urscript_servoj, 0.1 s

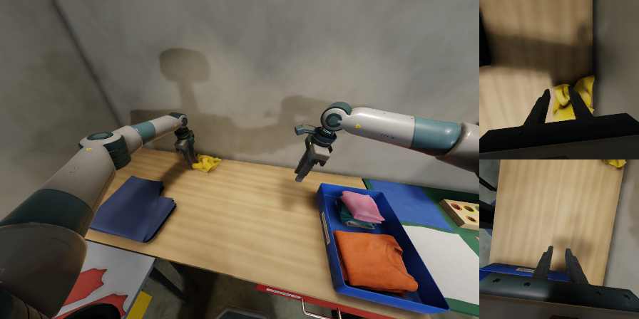R joints 94 38 -93 102 -83 79 -25, 614 -145 214, 1 18 -98, 100 -3 0, 32. L joints 80 35 -90 48 -91 75 -77, 787 404 67, 7 -4 -100, 100 0 7, 46. Torso joints 741. Base. Camera 140 15 675, 75 12 -65, 16 -99 0
servoj([1.6326, 0.6642, -1.6220, 1.7755, -1.4573, 1.3829, -0.4366]) # right
rq_move(192) # right
servoj([1.3888, 0.6052, -1.5721, 0.8317, -1.5927, 1.3127, -1.3478]) # left
rq_move(163) # left
set_torso([0.741])
set_base([0.000, 0.000, 0.0000])

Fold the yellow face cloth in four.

servoj([1.3472, 0.5731, -1.5738, 0.7751, -1.5978, 1.2730, -1.3716]) # left
rq_move(169) # left
set_base([0.000, 0.000, 0.0004])
